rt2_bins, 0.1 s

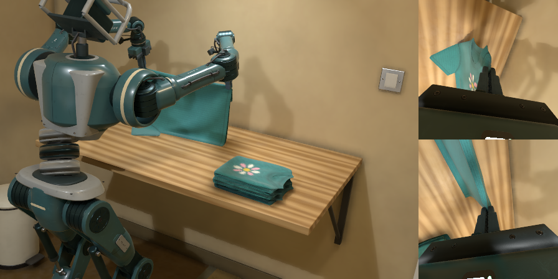R 648 -218 1053, 31 0 -95, 95 -1 31, 3. L 649 220 1051, 30 1 -95, 95 1 30, 4. Base. Camera -1128 -1087 1544, 83 44 -35, 49 -87 7

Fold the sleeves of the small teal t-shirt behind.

0 128 128 135 128 128 128 252 128 128 135 128 128 128 253 128 128 128
